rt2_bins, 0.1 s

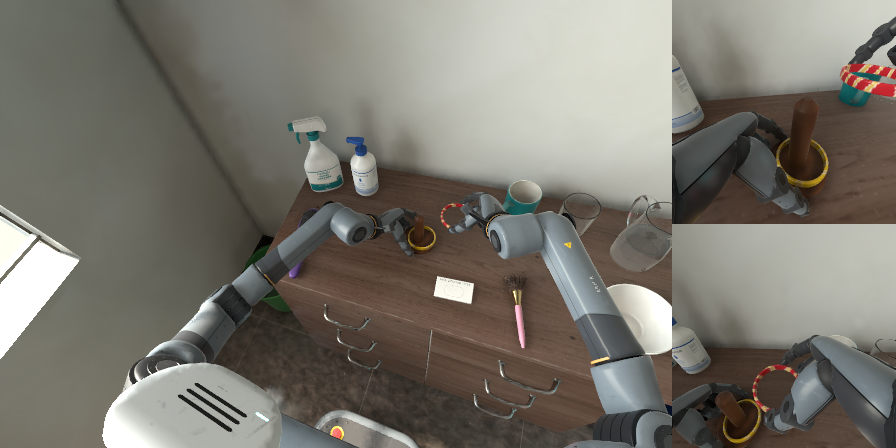R 667 -127 135, 9 59 -80, 97 -22 -6, 44, tips 16 7 123, 28 91 125, 6 44 66, -13 42 58. L 658 -13 12, -1 -60 -80, -100 -6 5, 57, tips 17 5 124, 28 -93 125, 6 -45 63, -14 -43 56. Camera 129 -158 909, 47 34 -82, 36 -92 -17

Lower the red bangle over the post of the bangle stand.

0 126 143 131 128 128 132 179 128 128 128 128 128 128 128 128 128 128 128 128 128 128 128 128 128 128 143 128 128 128 128 128 128 128 128 128 128 128 128
